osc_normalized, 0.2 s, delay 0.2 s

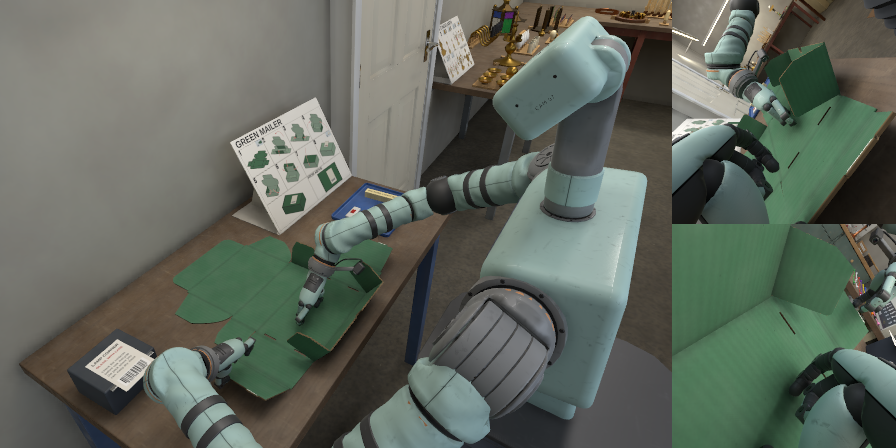R 478 14 1, 14 1 -99, -3 100 0, 31, tips 13 9 91, 13 69 91, 5 37 62. L 485 242 56, 17 -25 -95, 2 97 -25, 31, tips 12 -9 91, 13 -69 91, 6 -37 63. Base. Camera 21 599 804, 44 -68 -58, -84 -55 0

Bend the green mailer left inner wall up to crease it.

[0.000, -0.002, 0.000, 0.000, 0.000, 0.000, 0.17, 0.000, 0.000, 0.000, -0.006, 0.006, 0.011, 0.000, 0.000, 0.000, -0.002, 0.051, -0.130, 0.000, 0.000, 0.000, 0.30, 0.000, 0.000, 0.000, 0.000, 0.000, 0.000, 0.000, 0.000, 0.000, 0.000, 0.000, 0.000]
